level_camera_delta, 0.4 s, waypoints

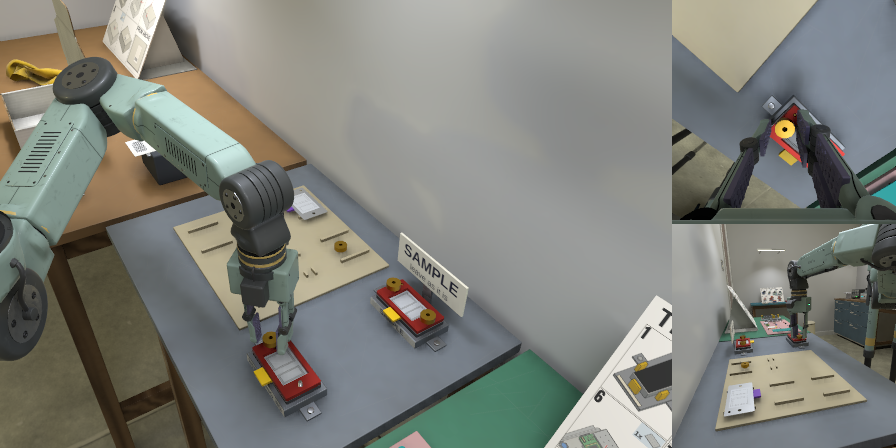R -92 619 566, 0 100 0, 97 0 -23, 32. Base. Camera 673, 1 59 80, 100 -1 0

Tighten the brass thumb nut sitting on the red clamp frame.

R501500500500426500483 B499500500
